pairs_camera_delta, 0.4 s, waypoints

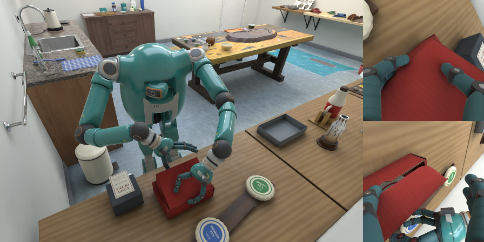R 4 169 866, 69 55 46, 69 -69 -22, 126, tips 0 -78 144, 12 73 147, -12 73 147. L 11 290 782, -60 78 15, -80 -60 -8, 62, tips 0 37 144, 12 -30 145, -12 -53 147. Base. Camera 797, 2 -79 -62

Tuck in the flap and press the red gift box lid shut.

R: position x=+25 y=-5 z=+1 rotation rx=-1.3 ry=-0.1 rz=-0.9 grip=-7 thumb thumb_x=+0 thumb_y=+11 thumb_z=+5 index index_x=+0 index_y=-1 index_z=+0 | L: position x=-5 y=+4 z=+11 rotation rx=-4.0 ry=+1.8 rz=-2.6 grip=-18 thumb thumb_x=+0 thumb_y=-2 thumb_z=+0 index index_x=+0 index_y=-4 index_z=+1 middle middle_x=+0 middle_y=+12 middle_z=+0 | base forward=+0 left=+0 turn_left=+0.0
